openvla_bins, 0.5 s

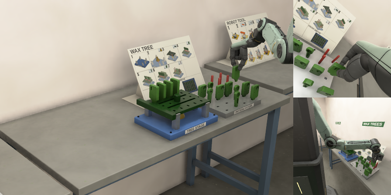R 446 -154 2296, -5 90 42, -61 -36 71, 1, tips 19 41 148, 22 70 150, 8 53 81, -14 49 73. Base. Camera 863, 2 -92 -38

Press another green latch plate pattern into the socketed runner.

86 110 87 127 195 157 0 128 128 128 128 128 128 128 128 126 128 129 125 128 128 128
